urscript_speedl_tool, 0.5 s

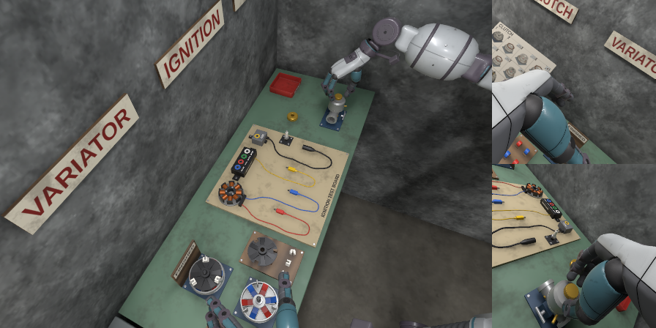R 296 788 873, -1 100 -1, -100 -1 -8, 34, tips 22 30 153, 34 85 155, 9 84 155. L -33 606 137, -31 46 83, 94 3 33, 119, tips 21 13 152, 30 -130 154, 6 -130 154. Base. Camera 921, -5 81 58, 100 7 0

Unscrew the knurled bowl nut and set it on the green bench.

speedl(in_tool([0.000, 0.001, 0.004, 0.00, 0.00, 1.55]), a=5) # right
rq_move(179) # right
set_thumb([0.000, 0.006, 0.000]) # right
set_index([0.000, 0.000, 0.000]) # right
set_middle([0.000, 0.000, 0.000]) # right
speedl(in_tool([0.000, 0.000, 0.000, 0.00, 0.00, 0.00]), a=5) # left
rq_move(0) # left
set_thumb([0.000, 0.000, 0.000]) # left
set_index([0.000, 0.000, 0.000]) # left
set_middle([0.000, 0.000, 0.000]) # left
set_base([0.000, 0.000, 0.000])
